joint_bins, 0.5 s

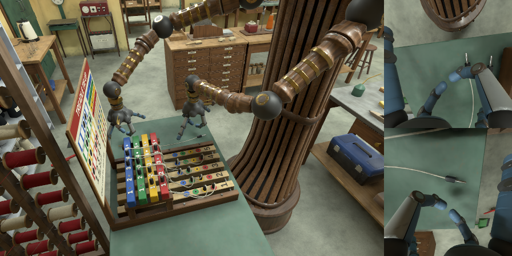R joints 49 73 -115 60 87 -64 91, 734 -485 45, -5 -1 -100, 24 -97 0, 14, tips 0 -17 163, 146 0 157, 0 17 163, -146 0 157. L joints -11 50 -89 81 54 -84 15, 401 -284 44, -6 -1 -100, -20 98 0, 14, tips 0 17 162, 145 0 158, 0 -17 163, -145 0 159. Torso joints 502. Base. Camera 1078 470 853, -51 -58 -63, -75 66 -1

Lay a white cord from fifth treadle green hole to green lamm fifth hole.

130 125 133 136 124 133 200 18 128 128 128 128 128 128 128 128 128 128 128 128 134 138 113 131 132 128 63 19 128 128 128 128 128 128 128 128 128 128 128 128 128 128 128 128
